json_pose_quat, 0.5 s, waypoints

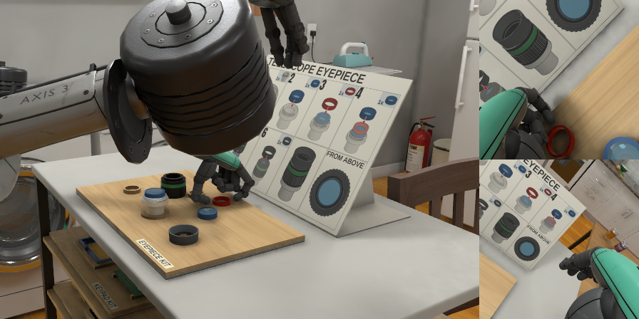R 516 -147 313, 0 0 -100, 100 0 0, 96, tips 15 -12 123, 21 106 124, 4 106 125, -13 107 122, -28 104 102. L 623 63 9, -1 1 -100, -97 26 1, 30, tips 16 -16 107, 16 -78 108, 6 -44 74, -10 -40 66, -21 -39 60. Camera 44 -739 398, 59 76 -29, 80 -60 3
{"right": {"position": [0.516, -0.147, 0.313], "rotation": [0.000, -0.707, -0.707, 0.000], "gripper": 0.096, "thumb": [0.015, -0.012, 0.123], "index": [0.021, 0.106, 0.124], "middle": [0.004, 0.106, 0.125], "ring": [-0.013, 0.107, 0.122], "little": [-0.028, 0.104, 0.102]}, "left": {"position": [0.623, 0.063, 0.009], "rotation": [0.002, 0.608, -0.794, -0.006], "gripper": 0.030, "thumb": [0.016, -0.016, 0.107], "index": [0.016, -0.078, 0.108], "middle": [0.006, -0.044, 0.074], "ring": [-0.010, -0.040, 0.066], "little": [-0.021, -0.039, 0.060]}}

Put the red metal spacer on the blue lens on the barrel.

{"right": {"position": [0.516, -0.146, 0.313]}, "left": {"position": [0.623, 0.064, 0.012], "gripper": 0.018, "thumb": [0.017, -0.022, 0.106], "index": [0.017, -0.068, 0.108]}}
